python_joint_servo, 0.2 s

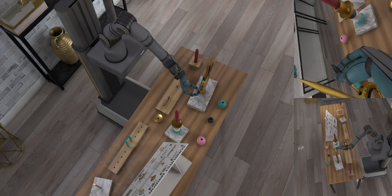R joints 12 33 18 113 39 -36 105, 629 -17 957, 99 13 3, 11 -58 -81, 9, tips 12 29 105, 18 51 106, 3 51 105. Torso joints 538. Base. Camera 851 -629 2103, -33 34 -88, 83 55 -10
arm.servo_j([0.204, 0.575, 0.316, 1.980, 0.680, -0.627, 1.838])
arm.gripper.move(0.009)
arm.move_thumb(0.012, 0.029, 0.105)
arm.move_index(0.018, 0.051, 0.106)
arm.move_middle(0.003, 0.051, 0.105)
torso.move(0.538)
base.move(0.000, 0.000, 0.000)

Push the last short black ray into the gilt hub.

arm.servo_j([0.192, 0.589, 0.319, 1.978, 0.688, -0.643, 1.838])
arm.gripper.move(0.000)
arm.move_thumb(0.012, 0.034, 0.104)
arm.move_index(0.018, 0.049, 0.105)
arm.move_middle(0.003, 0.048, 0.104)
base.move(0.000, 0.000, 0.001)
